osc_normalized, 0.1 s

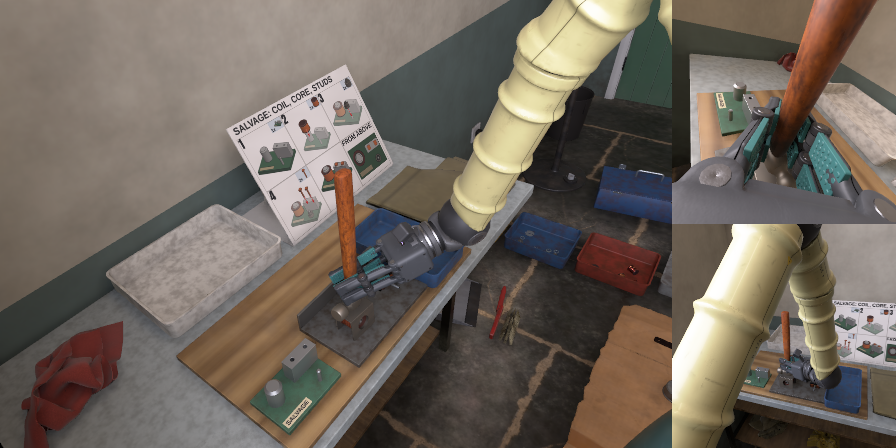R 632 100 130, 10 94 -32, 100 -10 0, 19. Camera 100 297 718, 74 -26 -62, -39 -92 -8

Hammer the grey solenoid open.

[-0.006, -0.001, 0.002, 0.013, 0.010, 0.110, 0.41]
